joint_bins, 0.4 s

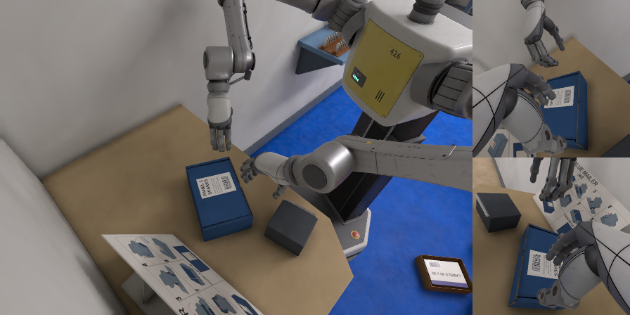R joints 94 54 -97 115 88 -30 15, 597 -28 199, -6 3 -100, 38 93 1, 49, tips 13 18 134, 25 84 135, 7 84 135, -11 84 132. L joints 107 76 -119 129 89 -16 7, 562 181 226, 4 -7 -100, -45 89 -9, 64, tips 12 -11 134, 25 -91 135, 6 -91 135, -12 -91 131. Torso joints 755. Base. Camera 799 522 814, -26 -59 -77, -93 36 4

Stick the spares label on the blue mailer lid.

131 146 128 147 112 125 154 158 127 123 128 128 133 128 128 133 128 128 133 128 128 128 128 127 129 128 127 158 128 128 128 128 128 128 128 128 128 128 128 128 128 128 128 128
